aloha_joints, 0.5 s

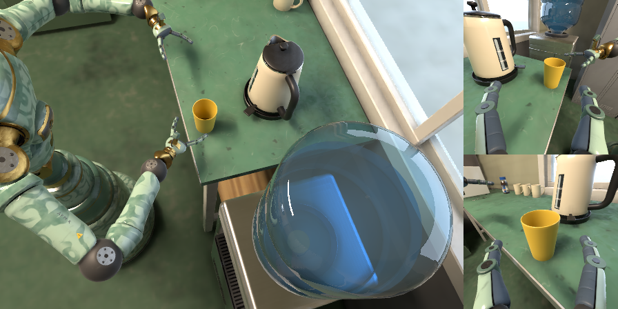R joints 61 56 -85 114 145 17 12, 453 -66 964, 72 67 -17, 68 -73 0, 83, tips 0 -50 96, 0 49 97. L joints 48 60 -49 88 -33 46 -173, 474 178 1012, 42 -89 -17, -91 -42 0, 83, tips 0 50 96, 0 -49 97. Torso joints 390. Camera 370 -518 1820, 18 37 -91, 96 -28 8
[0.841, 1.054, -0.856, 1.535, -0.575, 0.794, -3.014, 1.00, 0.000, 0.050, 0.096, 0.000, -0.049, 0.097, 1.065, 0.981, -1.485, 1.986, 2.526, 0.294, 0.217, 1.00, 0.000, -0.050, 0.096, 0.000, 0.049, 0.097, 0.390]

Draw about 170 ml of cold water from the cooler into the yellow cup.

[0.840, 1.055, -0.855, 1.537, -0.574, 0.794, -3.015, 1.00, 0.000, 0.050, 0.096, 0.000, -0.049, 0.097, 1.094, 0.738, -1.493, 1.719, 2.526, 0.267, 0.220, 1.00, 0.000, -0.049, 0.096, 0.000, 0.049, 0.097, 0.390]
